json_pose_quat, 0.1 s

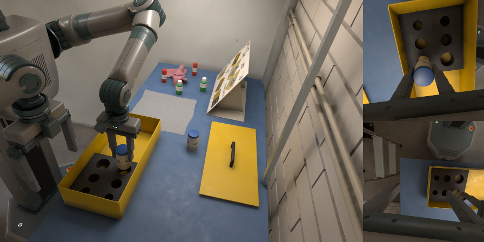R 445 -274 254, 0 0 -100, 0 100 0, 128. L 515 -70 115, 0 0 -100, -100 -9 0, 48. Base. Camera 860 -576 765, -21 75 -63, 94 32 6
{"right": {"position": [0.445, -0.274, 0.254], "rotation": [0.001, 0.000, -1.000, -0.001], "gripper": 0.128}, "left": {"position": [0.515, -0.070, 0.115], "rotation": [0.000, -0.738, 0.674, 0.002], "gripper": 0.048}, "base": [0.000, 0.000, 0.000]}

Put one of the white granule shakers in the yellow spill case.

{"right": {"position": [0.445, -0.275, 0.254]}, "left": {"position": [0.515, -0.070, 0.109], "rotation": [0.001, -0.738, 0.675, 0.001], "gripper": 0.042}}
